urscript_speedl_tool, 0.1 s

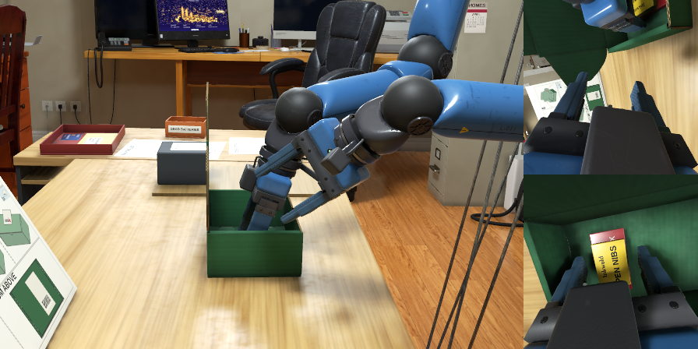R -14 384 1026, -34 94 -2, -7 0 100, 74. L 30 266 895, -72 62 32, 51 78 -35, 64. Base. Camera 421, 1 26 97, 100 -2 0

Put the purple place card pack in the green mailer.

speedl(in_tool([0.000, 0.000, 0.000, 0.00, 0.00, 0.00]), a=5) # right
rq_move(43) # right
speedl(in_tool([0.000, 0.000, 0.000, 0.00, 0.00, 0.00]), a=5) # left
rq_move(82) # left
set_base([0.000, 0.000, 0.00])
